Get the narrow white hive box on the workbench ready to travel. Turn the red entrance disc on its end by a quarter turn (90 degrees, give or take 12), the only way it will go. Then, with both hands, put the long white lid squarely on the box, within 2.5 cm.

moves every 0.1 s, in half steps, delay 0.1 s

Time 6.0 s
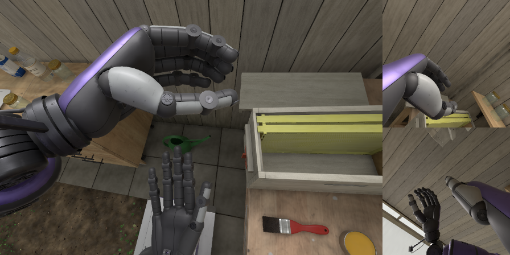C564 R468603247484407534515532594049t598682630i546746676m508768679r469753670l431710656e468601086 L505561299596526495494500400052t527457718i537379719m507379719r478378713l452375691e342623255

R500526497e500546517 L501526496e497522515
R500534497e500552517 L501534496e497528515
R500540497e499556519 L500540497e495534514
R500544497e499558519 L500544497e492536511
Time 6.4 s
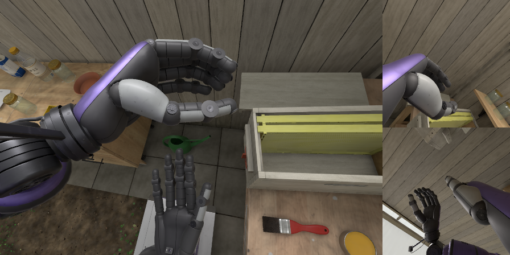C564 R468611247484407534515531594049t597682630i546746676m508768679r469753670l431711655e468608086 L505568299596526494494500400052t527457718i537379719m507379719r478378713l452375691e342630255

R500550497e499560522 L501550496e490538508
R500546497e501558520 L501546496e493536507
R500540497e502556518 L498540496e496534512
R500538497e501556516 L498538496e497534515
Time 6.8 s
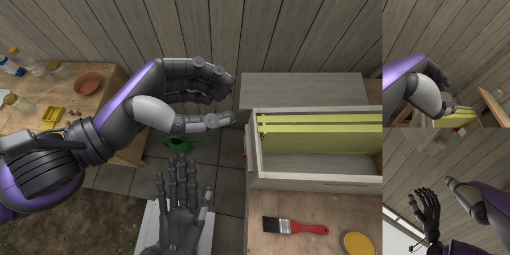C564 R468621247484407533515531594049t597682630i546746676m508768679r469753670l431711655e468618087 L505579299597525494494500400052t527457718i537379719m507379719r478378713l452375691e341640254

R500540497e501556516 L501540496e498534516
R500540497e501556516 L501540496e498534516
R500540497e501556516 L501538496e497534515
R500542497e500556517 L500540497e495534514
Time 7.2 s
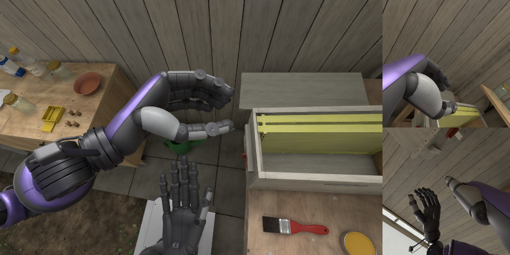C564 R468632247484407534515531594049t597682630i546746676m508768679r469753670l431711655e468627087 L505589298597525494494500400052t527457718i537379719m507379719r478378713l452375691e341649255

R500540497e500554514 L500538497e497534515
R500540497e500554514 L500540497e498536513
R500538497e500554514 L501540496e498536513
R500540497e501556516 L501542496e496536512
